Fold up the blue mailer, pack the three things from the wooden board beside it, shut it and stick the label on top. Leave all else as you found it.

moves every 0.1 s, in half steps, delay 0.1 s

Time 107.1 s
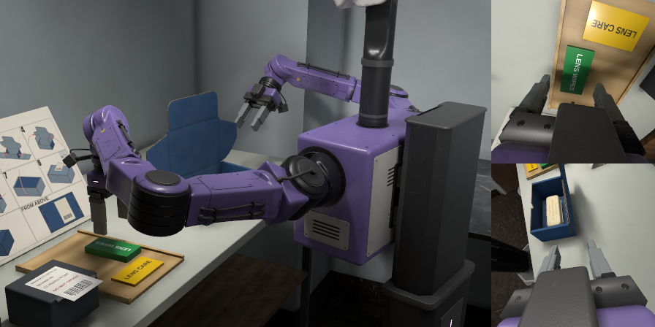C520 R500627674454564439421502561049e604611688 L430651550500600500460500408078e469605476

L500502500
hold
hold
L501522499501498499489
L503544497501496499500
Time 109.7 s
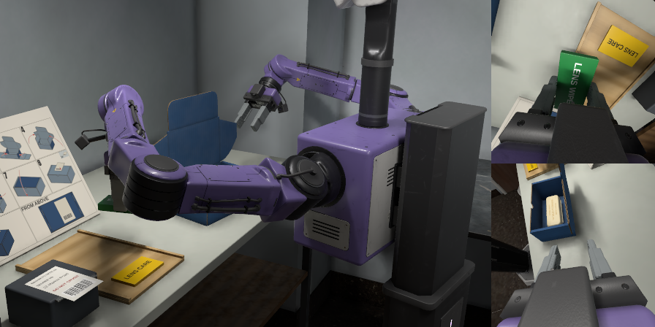C520 R500627674454564439421502561049e604611688 L438640560500600500482500402054e466598482

L565500582501452499500
L565500585501452499500
L565500588501452499500e486454570
L568500591500452500500e487454579
L570500595501450499500
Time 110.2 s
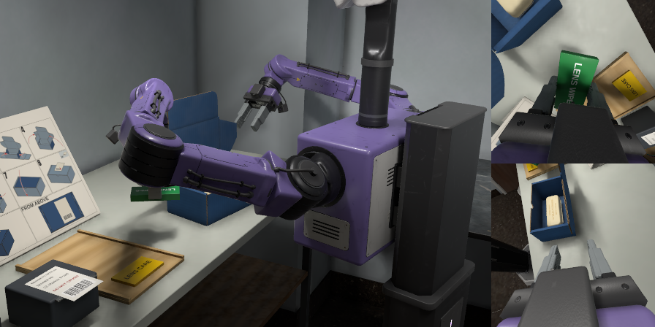C520 R500627674454564439421502561049e604611688 L452640576500600499517499401054e463588493

L570502601501450499500
L570500603503450500500
L570500606503452500500
L570500606503452500500e518456609
L571500608501452499500e523462611
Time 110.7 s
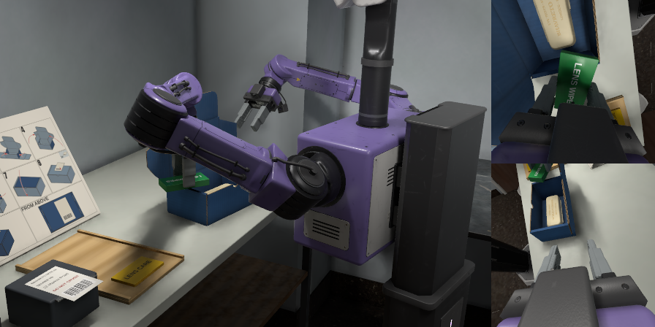C520 R500627674454564439421502561049e604611688 L466640596500600499550499413054e463577513

L571500608501452499500e530468613
L571500608501452499500e539470612
L560500591503460500500e536478593
L539500557503474500500
hold
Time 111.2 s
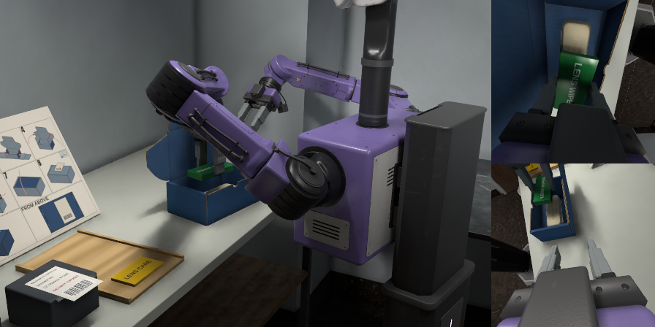C520 R500627674454564439421502561049e604611688 L480641618500600499576499435054e470570536

hold
hold
hold
L499526501
L499554501
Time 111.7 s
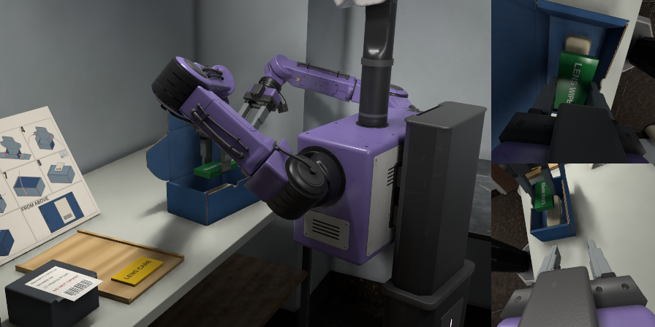C520 R500627674454564439421502561049e604610688 L482641621500600500579500439054e471569539

L500574500
L500574500
L501558499
L500540500
L501522499500500500500e493514504
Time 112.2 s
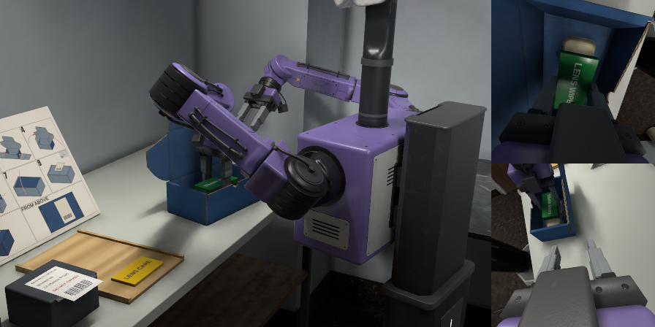C520 R500627674454564439421502561049e604610688 L482653621500600500579500439054e469573541

L500510500
hold
hold
hold
L500502500500500500517
L500494500
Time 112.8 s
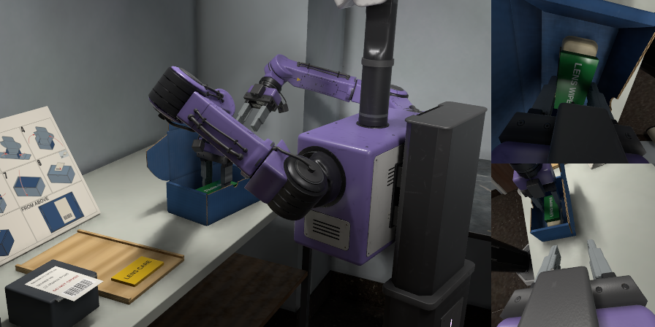C520 R500627674454564439421502561049e604611688 L482655621499600500579500439054e469575542

L500458500
L500416494501500499500
L491402469501498499500
L479416435501496499500e499472421
L466448403500494500500e487488396
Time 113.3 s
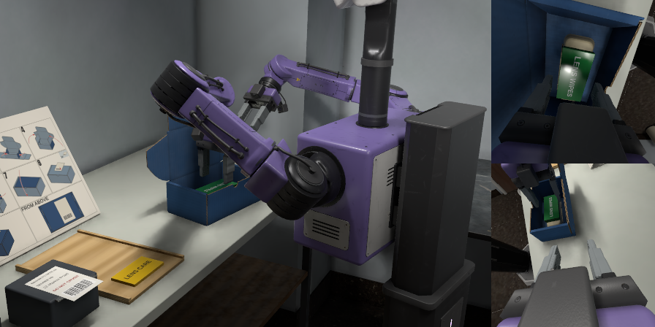C520 R500627674454564438421502561049e604611688 L482646620500600500579500439071e471571539

L455476382500492500500
L451494372499492499500
L452500368499490499500
L452500368497490500500e496534366
L454500366497490500500e502546366
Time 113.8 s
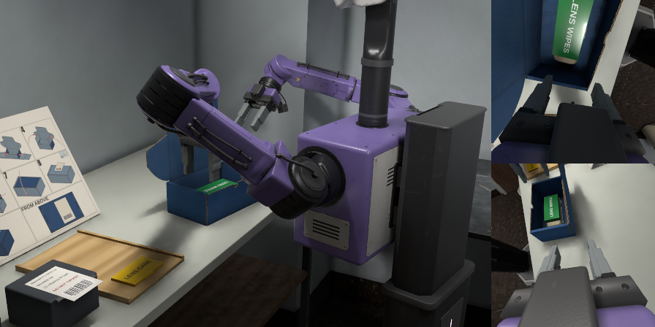C520 R500627674454564438421502561049e604611688 L473639598500600501582501443071e468570515

L452502368497492500500e506558367
L451502367497492500500e515570370
L452502368497492500500e519586374
L454502366497490500500e520614381
L455502368497490500500e521640395
